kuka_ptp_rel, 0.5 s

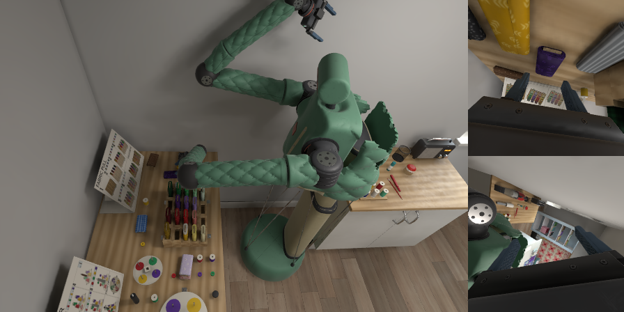R joints 95 -5 3 133 11 75 54, 113 -292 965, -82 -22 -52, -30 -60 74, 110. L joints 82 7 -126 93 35 -71 -56, 777 -87 73, 66 13 -74, -20 98 0, 64. Torso joints 901. Base. Camera 485 950 1462, -3 -65 -76, -99 -7 10

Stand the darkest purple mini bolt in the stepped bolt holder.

L: PTP_REL {A1 -1.91, A2 -0.52, A3 -0.54, A4 -2.04, A5 -1.34, A6 0.83, A7 0.36}
